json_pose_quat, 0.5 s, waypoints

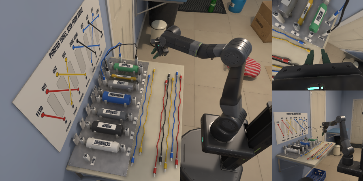R 562 -336 153, 42 -14 -90, 46 -82 35, 25. Base. Camera 512 620 999, 11 -60 -79, -99 -17 0
{"arm": {"position": [0.562, -0.336, 0.153], "rotation": [0.130, 0.935, 0.271, 0.188], "gripper": 0.025}, "base": [0.000, 0.000, 0.000]}

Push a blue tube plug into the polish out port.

{"arm": {"position": [0.476, -0.328, 0.123], "rotation": [0.198, 0.868, 0.455, -0.014]}}
